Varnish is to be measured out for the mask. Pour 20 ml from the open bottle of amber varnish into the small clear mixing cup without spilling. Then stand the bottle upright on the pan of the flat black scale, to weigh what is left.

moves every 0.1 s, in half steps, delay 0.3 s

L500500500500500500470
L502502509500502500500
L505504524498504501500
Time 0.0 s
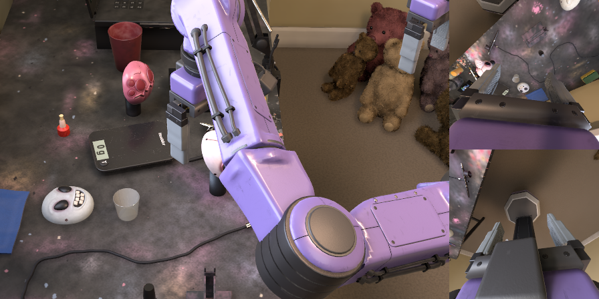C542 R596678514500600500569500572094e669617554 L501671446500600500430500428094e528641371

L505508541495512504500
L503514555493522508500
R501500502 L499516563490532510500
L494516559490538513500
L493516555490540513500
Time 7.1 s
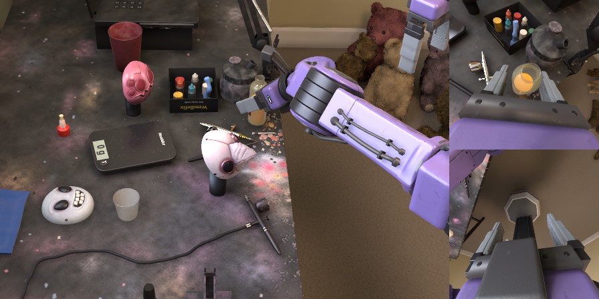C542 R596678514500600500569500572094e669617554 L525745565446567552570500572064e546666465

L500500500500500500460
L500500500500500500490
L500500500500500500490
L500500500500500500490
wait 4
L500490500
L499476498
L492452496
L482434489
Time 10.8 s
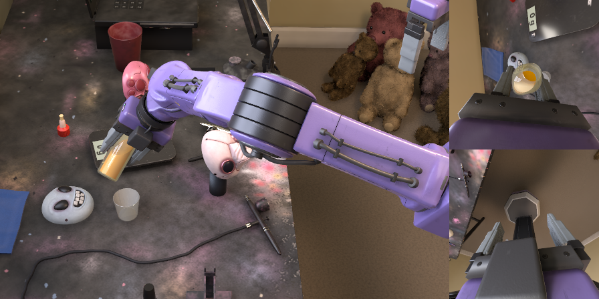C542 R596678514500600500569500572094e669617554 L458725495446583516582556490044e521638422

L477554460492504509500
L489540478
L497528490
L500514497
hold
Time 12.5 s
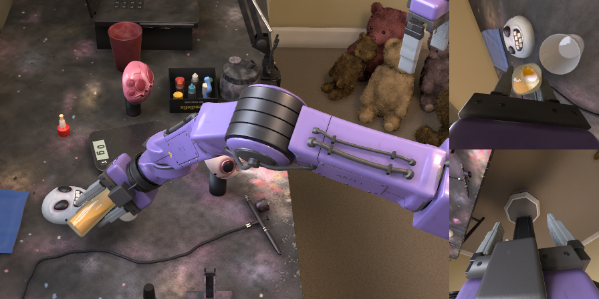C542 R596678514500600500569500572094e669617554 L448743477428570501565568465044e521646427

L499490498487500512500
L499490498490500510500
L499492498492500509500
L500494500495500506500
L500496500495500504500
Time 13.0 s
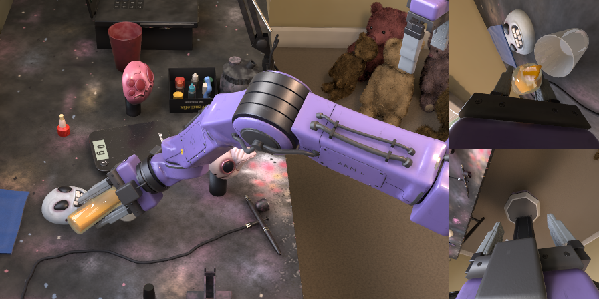C542 R596678514500600500569500572094e669617554 L448743477419558492555570455044e523648435

hold
hold
hold
hold
hold
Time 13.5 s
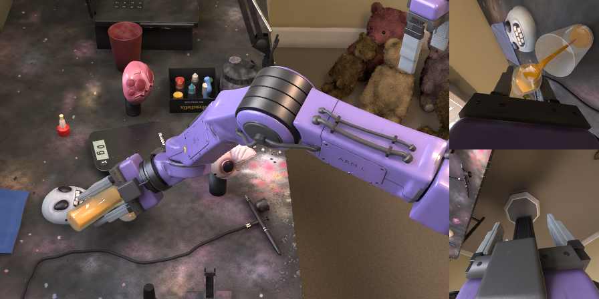C542 R596678514500600500569500572094e669617554 L447741477417554489552571452044e525648438

hold
hold
hold
hold
hold
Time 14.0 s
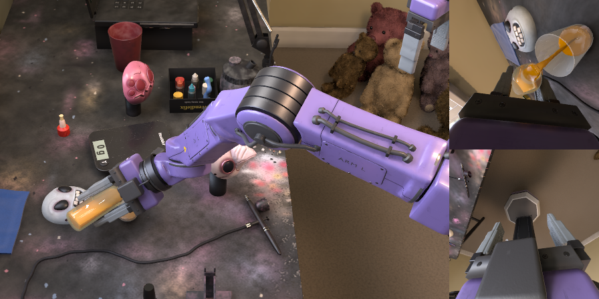C542 R596678514500600500569500572094e669617554 L447741477417554489552570452044e525648438

hold
hold
hold
hold
hold
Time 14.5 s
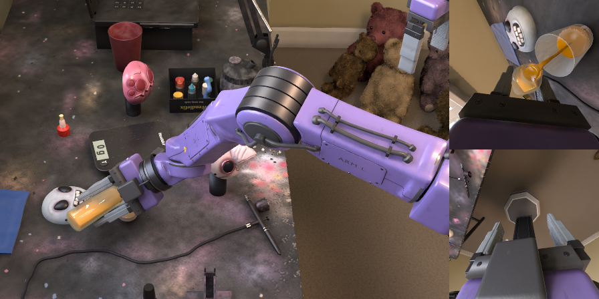C542 R596678514500600500569500572094e669617554 L447741477417554489552570452044e525648438

hold
hold
hold
hold
hold
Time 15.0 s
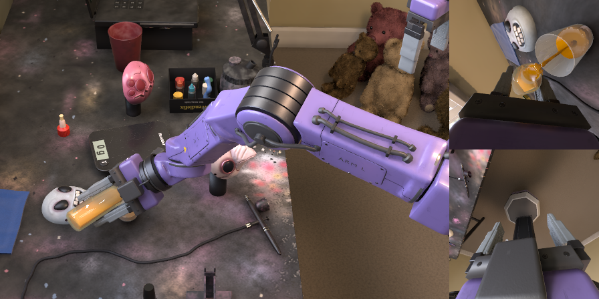C542 R596678514500600500569500572094e669617554 L447741477417554489552570452044e525648438

hold
hold
hold
hold
L502500499502500499500
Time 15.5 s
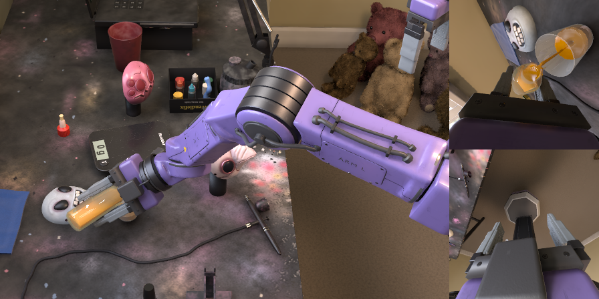C542 R596678514500600500569500572094e669617554 L447741477417554489552570452044e525648438

L502504499508500494500
L501508502515500486500
L502510503522500479500
L504508505527500472500
L506500505530500470500
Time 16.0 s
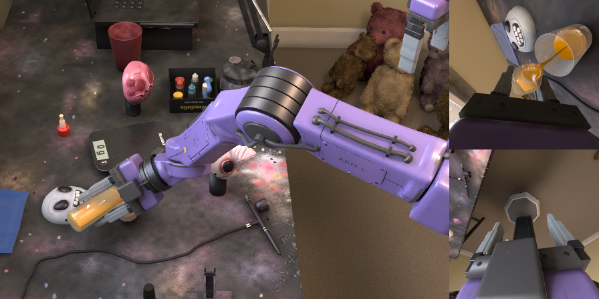C542 R596678514500600500569500572094e669617554 L448742477417556490553571453044e524648437

L508490507532500469500
L509476508532500469500
L509464508532500469500
L513456510533498470500
L514452509533494470500
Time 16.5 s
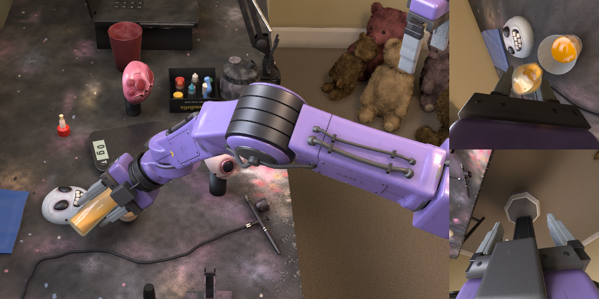C542 R595678514500600500569500572094e669617554 L449743478431572503567566468044e520645425

L514452509533492470500
L516456511533492470500
L517464512533490470500
L515470514533490470500
L514476519534490472500
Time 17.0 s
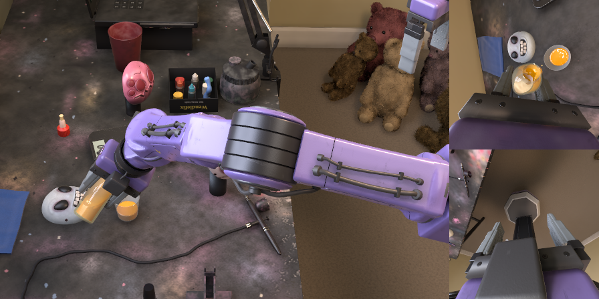C542 R596678514500600500569500572094e669617554 L451733480449583522583555486044e519642410

L512482529534490475500
L503488555534490475500
L494496582534490475500
L488504608535490476500
L489510623533490478500
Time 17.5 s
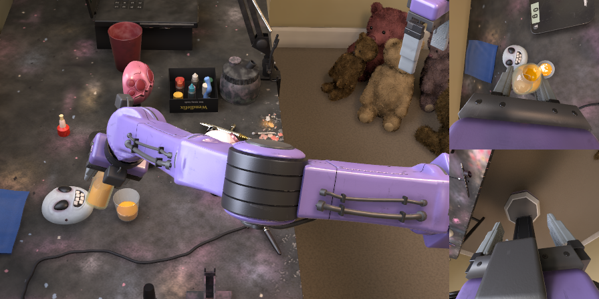C542 R596678514500600500569500572094e669617554 L455726484465584541593536506044e518645399

L498516628533490480500
L511520629531490482500
L525524624528490484500
L534526616525492486500
L537530600517494492500
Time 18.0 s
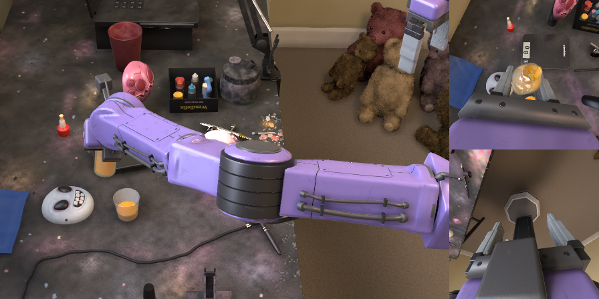C542 R595678514500600500569500572094e669617554 L453727508477576560597513520044e517658414

L535532581509496496500
L526536555504496499500
L518538534
L508534514
L504524505
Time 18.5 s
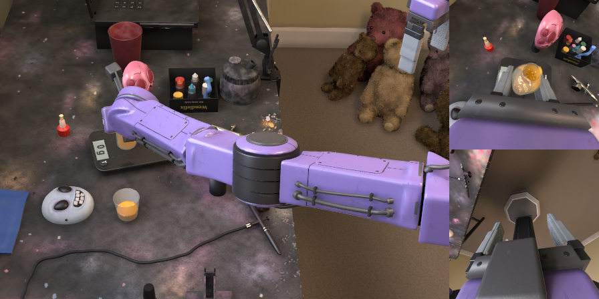C542 R596678514500600500569500572094e669617554 L459733533480567571596500527044e523671433

L500512500
hold
hold
hold
hold
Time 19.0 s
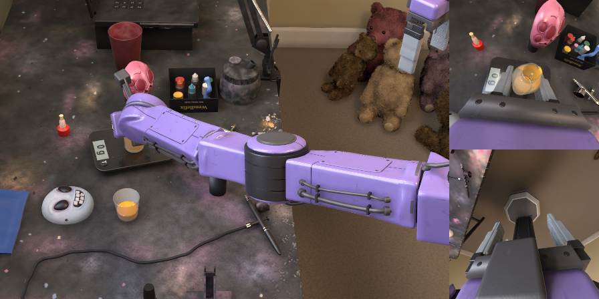C542 R595678514500600500569500572094e669617554 L461740538480566572596500528044e527676440

hold
hold
L500502500500500500524
hold
hold
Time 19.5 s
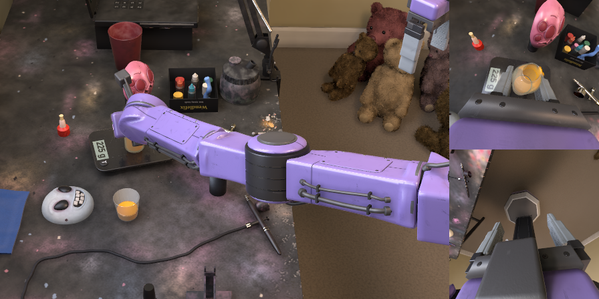C542 R596678514500600500569500572094e669617554 L462740537479567572596500528044e527677440

hold
L500498500
L500492497
L501486492
L506470481
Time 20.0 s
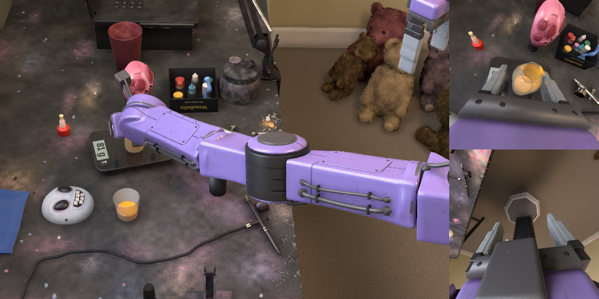C542 R596678514500600500569500572094e669617554 L461740537480567572596500528068e527677440

L509456468
L512432456
L515418449e467412420
L516410448
L516412451
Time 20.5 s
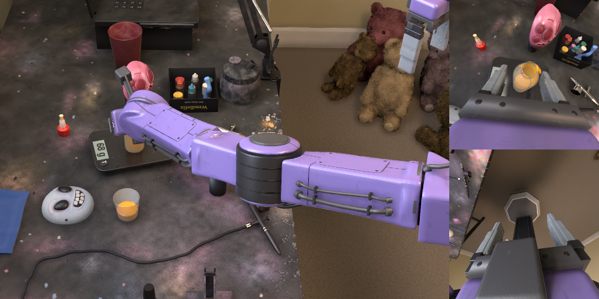C542 R595678514500600500569500572094e669617554 L462736535479567572596500528068e522671432

L515422459
L510434467
L508452477
L505466486
L502482493
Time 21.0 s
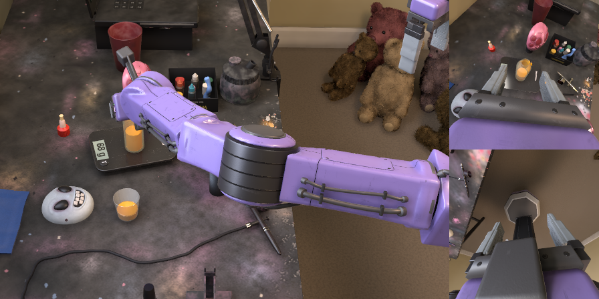C542 R596678514500600500569500572094e669617554 L465717523479566572596500528068e517653415

hold
hold
hold
hold
hold
